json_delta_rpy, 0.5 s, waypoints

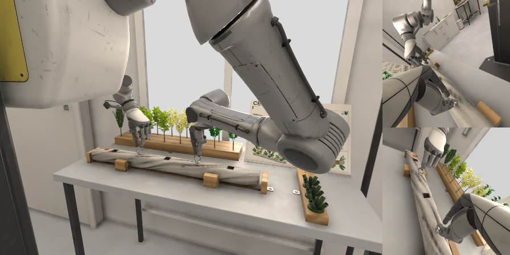R 554 -159 70, 0 -1 -100, 81 59 -1, 1, tips 16 38 134, 17 64 135, 7 47 80, -11 43 71. L 580 98 71, 0 2 -100, 35 94 2, 2, tips 16 -37 135, 17 -64 135, 7 -47 80, -11 -44 71. Base. Camera -234 -334 397, 93 24 -27, 24 -97 0

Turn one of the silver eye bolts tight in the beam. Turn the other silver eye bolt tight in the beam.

{"right": {"position": {"x": 0.4, "y": -3.2, "z": 0.2}, "rotation": {"roll": 0.8, "pitch": 0.4, "yaw": 43.5}, "thumb": {"thumb_x": -0.2, "thumb_y": 1.0, "thumb_z": -0.5}, "index": {"index_x": -0.5, "index_y": -0.1, "index_z": 0.1}, "middle": {"middle_x": 0.0, "middle_y": 0.0, "middle_z": -1.4}, "ring": {"ring_x": 0.0, "ring_y": 0.0, "ring_z": 0.1}}, "left": {"position": {"x": -1.8, "y": -1.3, "z": 0.3}, "rotation": {"roll": -1.1, "pitch": 0.1, "yaw": 43.3}, "thumb": {"thumb_x": 0.2, "thumb_y": -1.0, "thumb_z": -0.4}, "index": {"index_x": 0.0, "index_y": -0.1, "index_z": 0.0}, "middle": {"middle_x": -0.3, "middle_y": 0.2, "middle_z": -0.2}, "ring": {"ring_x": 0.0, "ring_y": -0.3, "ring_z": 0.1}}, "base": {"forward": -0.1, "left": -0.3, "turn_left": 0.0}}
